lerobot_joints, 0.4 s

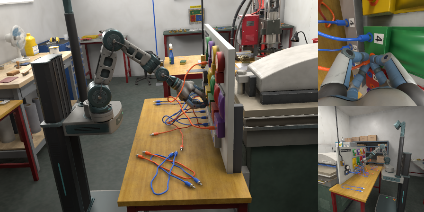R joints 65 -84 14 124 14 -9 58, 636 -65 988, 79 1 -62, 45 -70 55, 8, tips 0 -19 155, 8 0 157, 0 8 156, -19 0 156. Torso joints 582. Base. Camera 523 -1461 1522, -8 93 -36, 100 6 -7
{"j1.pos": 65.4, "j2.pos": -83.8, "j3.pos": 14.3, "j4.pos": 124.4, "j5.pos": 13.8, "j6.pos": -8.8, "j7.pos": 58.4, "grip.pos": 5, "thumb_x.pos": 0.0, "thumb_y.pos": -19.2, "thumb_z.pos": 154.9, "index_x.pos": 7.9, "index_y.pos": 0.0, "index_z.pos": 156.8, "middle_x.pos": 0.0, "middle_y.pos": 7.7, "middle_z.pos": 156.4, "ring_x.pos": -18.8, "ring_y.pos": 0.0, "ring_z.pos": 155.8, "t1.pos": 582.4, "forward.pos": 0.0, "left.pos": 0.0, "turn_left.pos": 0.0}

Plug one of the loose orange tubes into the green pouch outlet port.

{"j1.pos": 64.3, "j2.pos": -81.7, "j3.pos": 16.7, "j4.pos": 121.7, "j5.pos": 13.1, "j6.pos": -9.1, "j7.pos": 57.6, "grip.pos": 0, "thumb_x.pos": 0.0, "thumb_y.pos": 16.3, "thumb_z.pos": 128.4, "index_x.pos": -41.8, "index_y.pos": 0.0, "index_z.pos": 99.0, "middle_x.pos": 0.0, "middle_y.pos": -41.0, "middle_z.pos": 99.7, "ring_x.pos": 32.0, "ring_y.pos": 0.0, "ring_z.pos": 105.8, "t1.pos": 582.2, "forward.pos": 0.1, "left.pos": 0.0, "turn_left.pos": 0.0}
